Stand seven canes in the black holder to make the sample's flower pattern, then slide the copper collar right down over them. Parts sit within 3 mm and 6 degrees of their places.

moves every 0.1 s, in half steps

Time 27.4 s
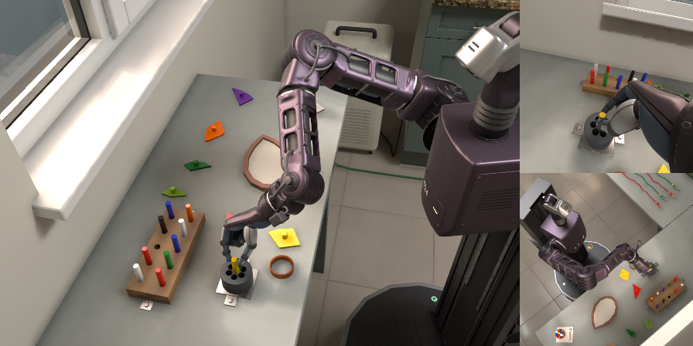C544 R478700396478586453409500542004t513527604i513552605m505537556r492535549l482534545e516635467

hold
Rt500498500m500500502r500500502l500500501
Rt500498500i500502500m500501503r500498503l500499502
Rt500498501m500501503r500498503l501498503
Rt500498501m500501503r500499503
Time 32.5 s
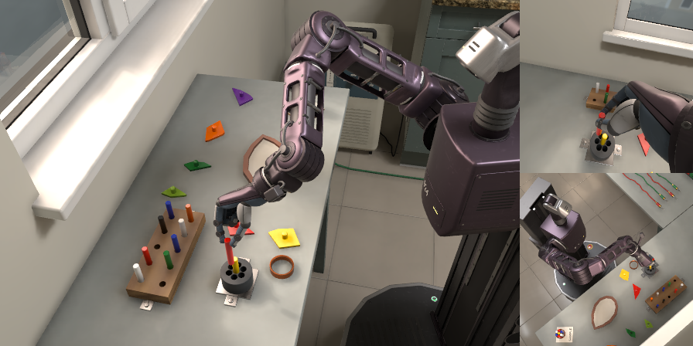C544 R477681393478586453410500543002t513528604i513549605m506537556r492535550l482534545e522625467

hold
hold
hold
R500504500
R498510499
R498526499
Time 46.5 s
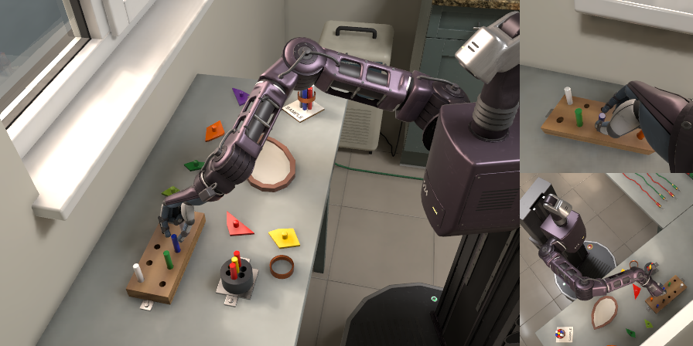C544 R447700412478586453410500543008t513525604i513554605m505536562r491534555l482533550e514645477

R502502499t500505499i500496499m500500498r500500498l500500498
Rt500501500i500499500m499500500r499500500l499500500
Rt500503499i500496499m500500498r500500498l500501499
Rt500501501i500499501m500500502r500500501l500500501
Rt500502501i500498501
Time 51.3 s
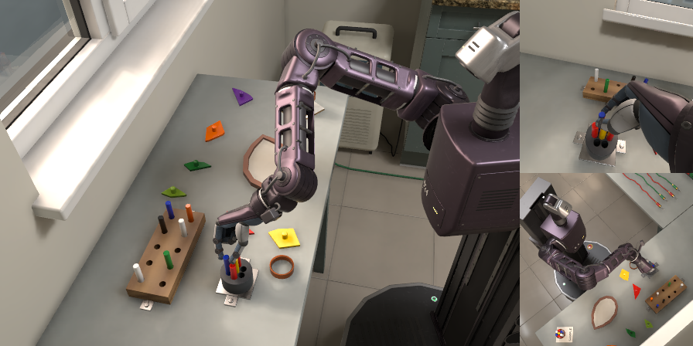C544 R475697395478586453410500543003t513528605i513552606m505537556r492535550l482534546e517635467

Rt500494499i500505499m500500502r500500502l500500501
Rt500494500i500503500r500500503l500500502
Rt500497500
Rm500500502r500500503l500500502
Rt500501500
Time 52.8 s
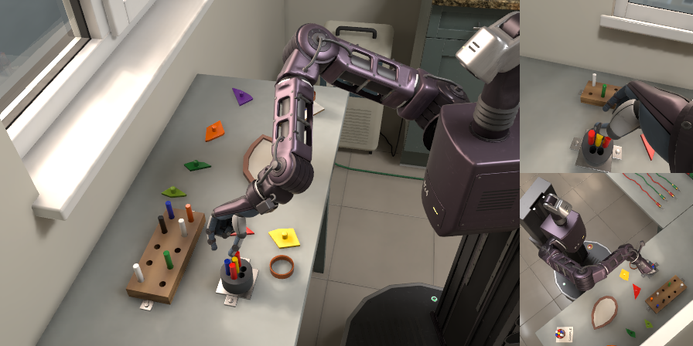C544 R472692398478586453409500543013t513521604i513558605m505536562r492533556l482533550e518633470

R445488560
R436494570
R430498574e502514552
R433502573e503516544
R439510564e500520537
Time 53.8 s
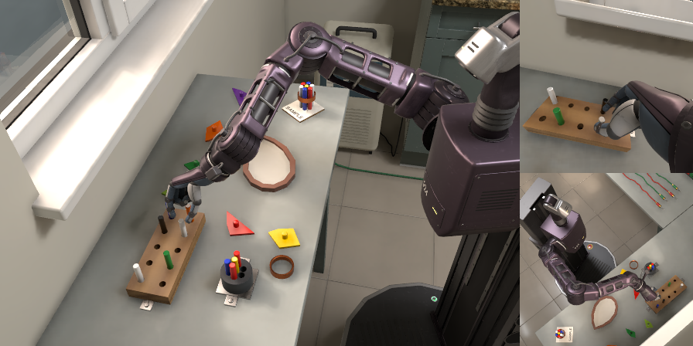C544 R449697422478586453409500542013t513521604i513558605m505536562r492533556l482533550e517641486

R502500499
hold
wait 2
R502506499i500501500
R502514499t500505499i500496499m500500499r500500499l500500499
R502518499t500504500i500497500m499500500r500501500l500500501
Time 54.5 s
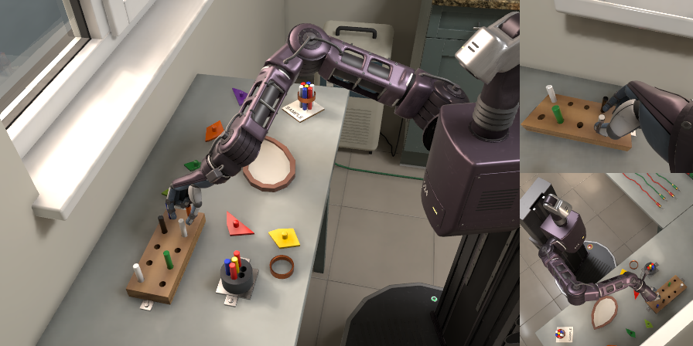C544 R449699422478586453409500543011t513523604i513557605m505536562r492533555l482533550e517642487

R502516499l500500501
Ri500498501m500500501l500500501
Rt500499500i499500500
Rt500504499i500495499m500500499r500500498l500500498
Rt500503500i500495500m500501500r500499500l500500499
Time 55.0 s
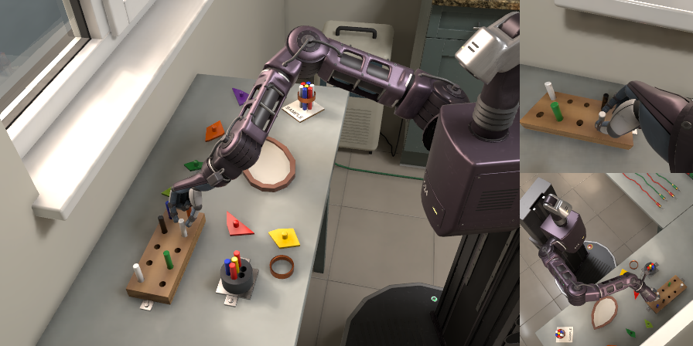C544 R449700422478586453410500543006t513526604i513553605m505536562r492534555l482533550e516643487

Ri500497501
Rt500502501i500497501m500500501l500500501
Rt500503500i501495500
Rt500504500i501493499
Rt500502499i501496499
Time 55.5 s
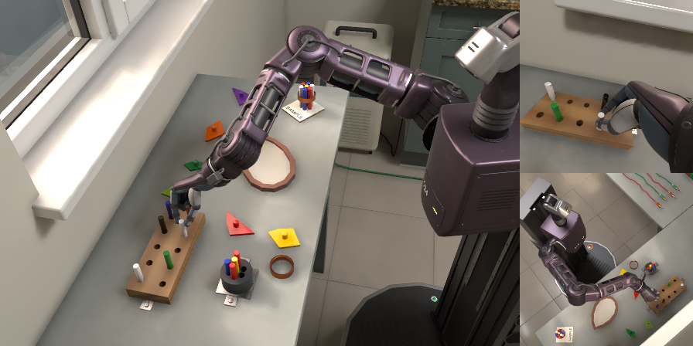C544 R449700422478586453410500543002t513528605i513549606m505537563r492533555l482533550e516643487

Rt501506498i501493498m500500498r500501498l500500498
Ri501494498m500500497r500500497l501500498
R502492499t501508498i501493498
R502478499m500500497r500500498l501500498
R502456499
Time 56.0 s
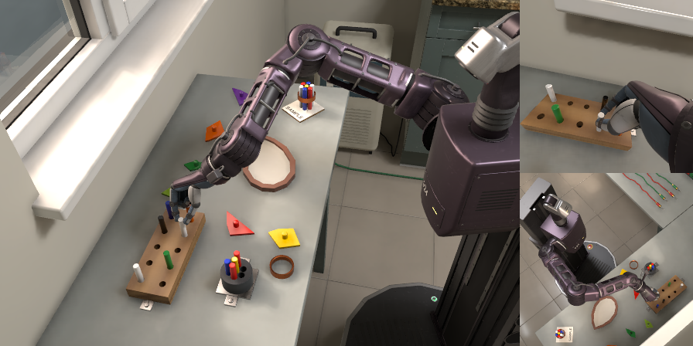C544 R449698422478586453410500543002t513529604i514549606m505537559r492534552l483533548e517642487

R501438498m500500497r500500498l500500498e513464497
R505428495
R511426489
R527438476m500500498r500501499l500501499
R546458461
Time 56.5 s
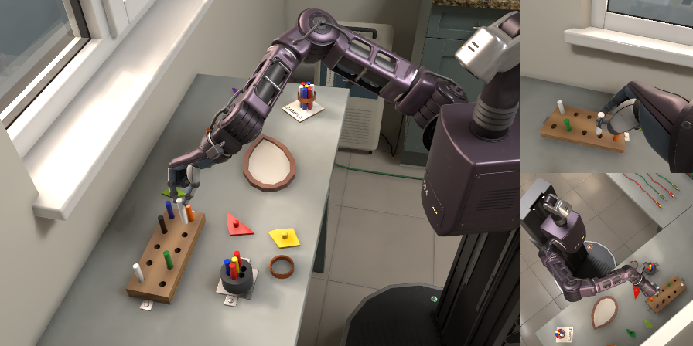C544 R453681419478586453410500543002t513529604i514549606m505537556r492534551l482533546e520634486

R563476442
R574490433e508468461
R579498428
R581502431
R565504443
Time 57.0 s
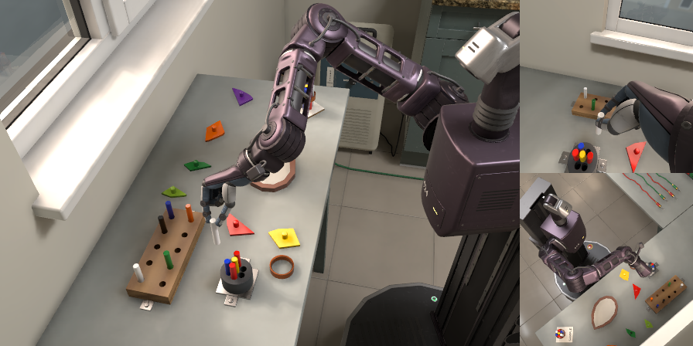C544 R471680403478586453410500543002t513529604i514549606m505537555r492534550l482534545e522627477

R546508461
R525510478
R511506490
hold
hold
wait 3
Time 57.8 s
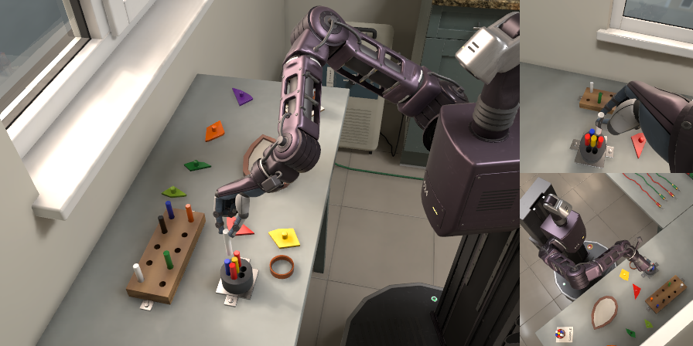C544 R476681399478586453410500543002t513529604i514549606m505537555r492534550l482534545e522626473

R500500500
hold
hold
hold
R502504499
R502510501
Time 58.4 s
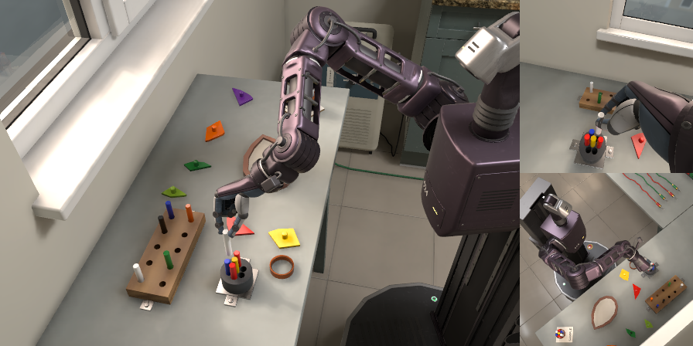C544 R475682399478586453410500543002t513529604i514549606m505537555r492534550l482534545e522626473

R500526500
R501538498e490514491
R503544497e489516489
R502540499e490516491
R502532499
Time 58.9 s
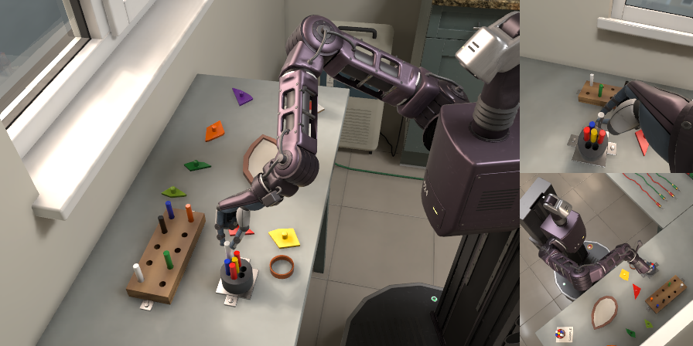C544 R475691399478586453410500543002t513529604i514549606m505537555r492534550l482534545e519630471

R502524499
R502512499
hold
R502500499
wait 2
R502510499
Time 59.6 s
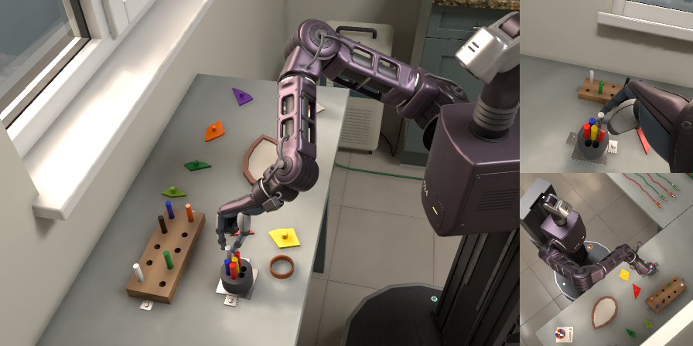C544 R475694399478586453410500543002t513529604i514549606m505537555r492534550l482534545e518632471

R502518499t501505499i500495498r500501499e489520501
R502516499t500502500i500498500r500500499e489520501
R500506500t500499500i500501500r500499500
Rt500497500i500503500r500499501
Rt500495499i500505499
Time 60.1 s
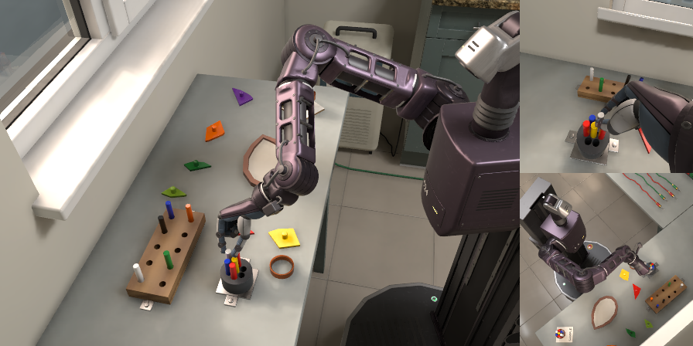C544 R475697399478586453410500543004t513527605i513551606m505537555r492534550l482534545e517634471

Rt500494499i499507499m500499502r500500502l500500501
Rt500497500i500505500m500498503
Ri500502500m500498504
Rm500499503r499500502l500500501
Rl500500501
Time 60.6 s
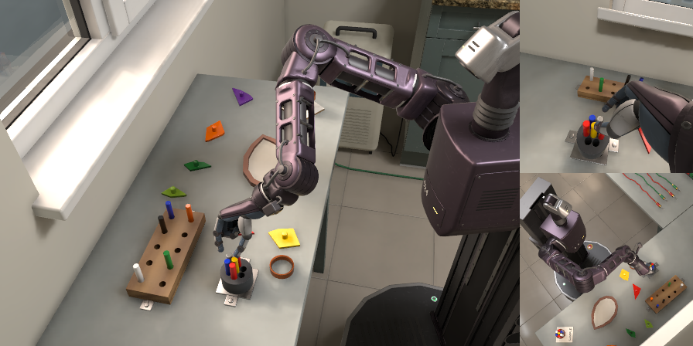C544 R475697399478586453410500543010t513523604i513556606m505535559r492534552l482534546e517634471

Rm500501501l500500501
Rm500501501r500500502l500500501
Rm500501501l500500501
Rm500501501r500500502l500500501
Rt500498500i500501500m500501501l500500501
R502490499m500501501l500500501
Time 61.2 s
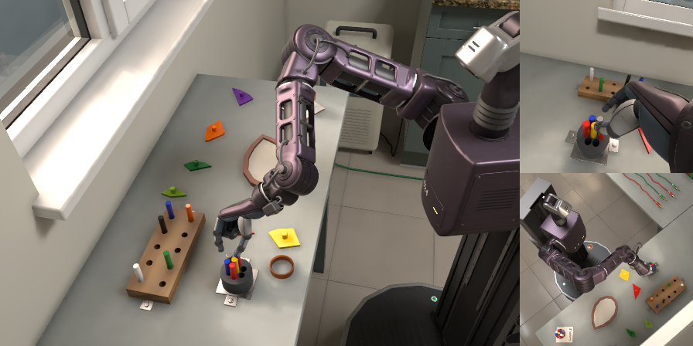C544 R475697399478586453410500543012t513522605i513557606m505536561r491534555l482534549e517634471

R501478498m500501502
R483472495i499501500
R460474493m500500501
R434484491498502501500
R414492489495502503500e488524482
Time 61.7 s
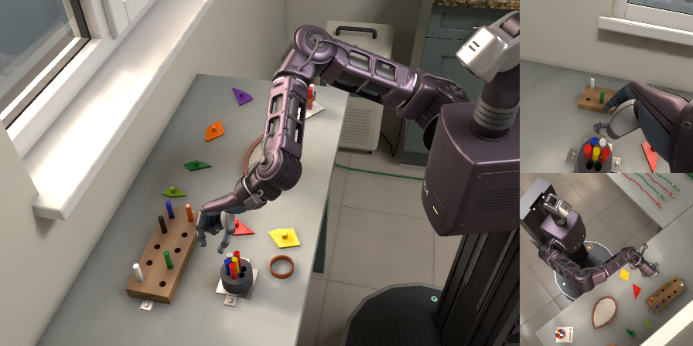C544 R465691398478585453410500543014t513521605i512558606m505537562r491534556l482534549e517634471

R402496488495500505500e485532477
R399498489493500504500e484536473
R401502490493500504500e484542467
R403504490493500504500e484548460
R412508489495500505500e485554455
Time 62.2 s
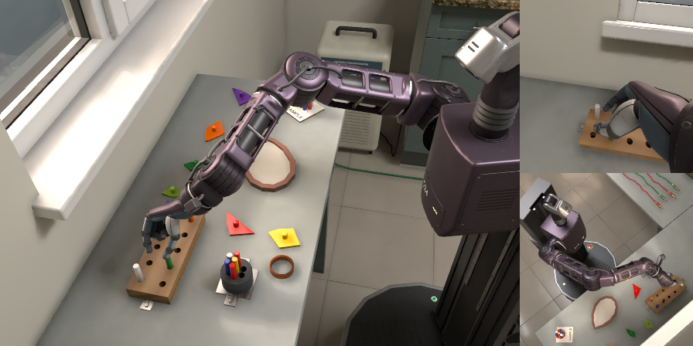C544 R440692395476582448410501543013t513521605i512558606m505537562r491534556l482534549e513644463

R424514490e489552447
R450524493
R476526496
R494520498
hold
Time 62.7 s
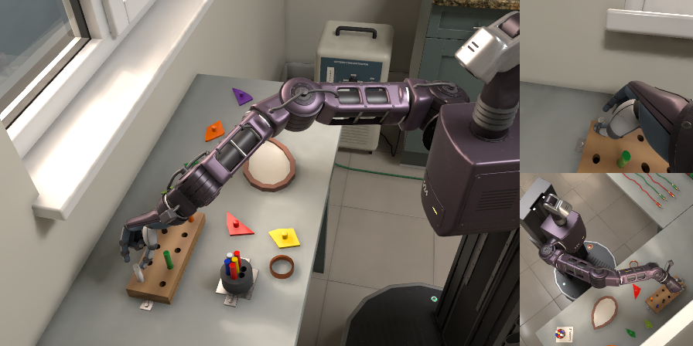C544 R430697394475581447410500543014t513521605i512558606m505537562r491534556l482534549e511654455

hold
hold
R501506498t500503499i500497499l501499501
R501514498t500506499i501493499m500500498r500500498l501499499
R502518499t500502500i500498500m499500500r501500500l501499501
R502514499t500504499i501495499m500500499r500500499l500500499
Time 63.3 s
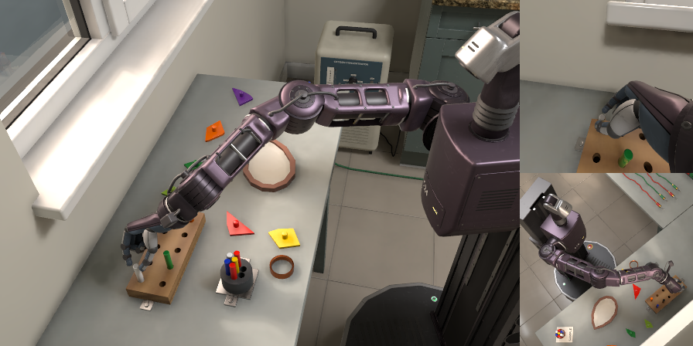C544 R430699394475581447410500543007t513525604i513553605m505536561r492534555l482533549e511655455

R502510501t500500501i500500501m500500501r500500501l500500501
R502504499t500502499i500497499r499500500
Rt500503499i500496499m500500498r500500498l500500499
R502498499t500501500i500498500m500500501r500501500l500500501
Rt500504500i500496500m500500498r500500499l500500499
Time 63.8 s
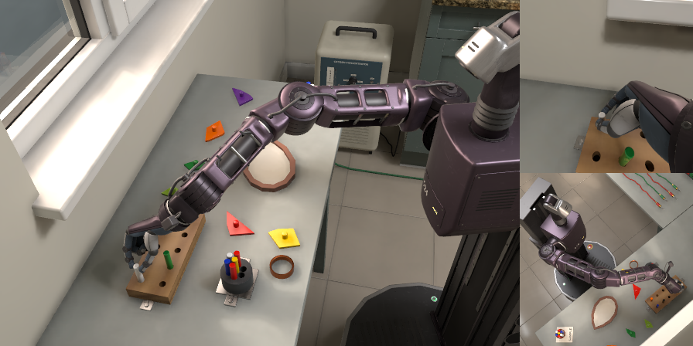C544 R430701394475581447410500543004t513527603i513550604m505536561r492534554l482533549e511656455

R502496499m500500498r500500498l500500498
R502482499t500504499i500496499l501500498
R502464499t500505499i501495499m500500497l501500498
R502442501m500500497r500500498l501501498
R504428499
